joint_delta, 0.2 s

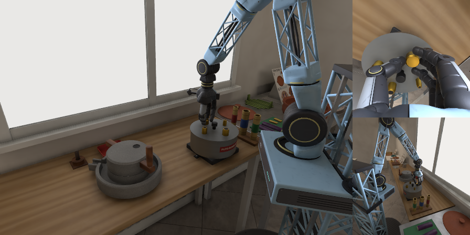R joints 14 14 -22 132 4 34 62, 428 -272 163, -2 -6 -100, -20 -98 6, 33, tips 0 -25 175, 30 11 174, 0 31 179, -30 12 174. Torso joints 524. Camera 362 797 657, 19 -89 -42, -98 -21 2

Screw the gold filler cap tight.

R460513453489522517697485t500522491i500500500m500479494r500500500
